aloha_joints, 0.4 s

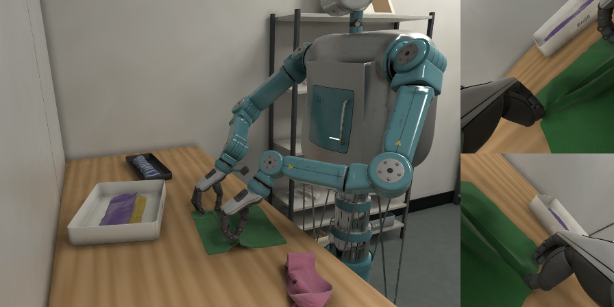R joints 48 30 -79 91 12 -65 78, 493 -136 15, 0 0 -100, 100 -7 0, 34, tips 15 20 124, 21 68 125, 4 68 125. L joints 33 21 -54 92 7 -68 50, 496 100 39, 0 0 -100, -100 7 0, 0, tips 17 -44 122, 18 -56 125, 5 -50 122. Torso joints 368. Base. Camera 839 903 532, -37 -89 -29, -92 39 -2
[0.576, 0.365, -0.936, 1.613, 0.121, -1.194, 0.880, 0.00, 0.017, -0.044, 0.122, 0.018, -0.056, 0.125, 0.005, -0.050, 0.122, 0.833, 0.527, -1.379, 1.588, 0.213, -1.142, 1.361, 0.35, 0.015, 0.020, 0.124, 0.021, 0.068, 0.125, 0.004, 0.068, 0.125, 0.368, 0.000, 0.000, 0.000]

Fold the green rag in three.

[0.576, 0.365, -0.936, 1.614, 0.121, -1.195, 0.879, 0.00, 0.018, -0.062, 0.114, 0.019, -0.040, 0.118, 0.005, -0.047, 0.121, 0.836, 0.523, -1.377, 1.576, 0.216, -1.135, 1.355, 0.55, 0.015, 0.010, 0.124, 0.021, 0.079, 0.125, 0.005, 0.080, 0.125, 0.368, 0.000, 0.000, 0.000]
